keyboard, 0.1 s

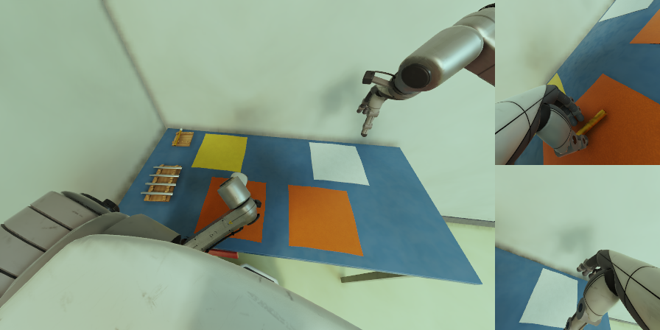R 366 328 435, 0 100 0, 41 0 91, 104, tips 9 -10 133, 25 112 135, 7 113 135, -11 113 131. L -41 640 347, -18 98 4, -22 0 -98, 24, tips 15 -30 134, 25 -70 135, 6 -70 135, -12 -71 131. Base. Head 24 52. Camera 792, 0 79 61, 100 0 0

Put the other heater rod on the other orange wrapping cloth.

L> r6 x1
